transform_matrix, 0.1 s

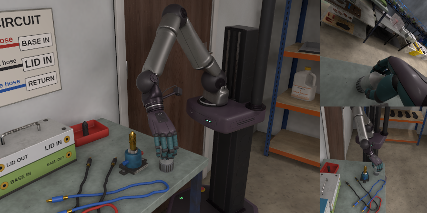R 496 264 66, 0 0 -100, 12 99 0, 38, tips 15 20 125, 21 73 126, 4 73 125, -13 71 122, -28 71 109. Base. Camera 1002 992 582, -51 -77 -37, -84 55 0
matrix: -0.992 0.123 -0.001 0.496 0.123 0.992 0.002 0.264 0.001 0.002 -1.000 0.066; gripper: 0.038; thumb: 0.015 0.020 0.125; index: 0.021 0.073 0.126; middle: 0.004 0.073 0.125; ring: -0.013 0.071 0.122; little: -0.028 0.071 0.109
base: 0.000 0.000 0.000

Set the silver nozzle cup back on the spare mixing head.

matrix: -0.992 0.123 -0.001 0.496 0.123 0.992 0.002 0.263 0.001 0.002 -1.000 0.066; gripper: 0.022; thumb: 0.017 0.040 0.120; index: 0.020 0.064 0.124; middle: 0.004 0.071 0.124; ring: -0.013 0.072 0.122; little: -0.028 0.074 0.109
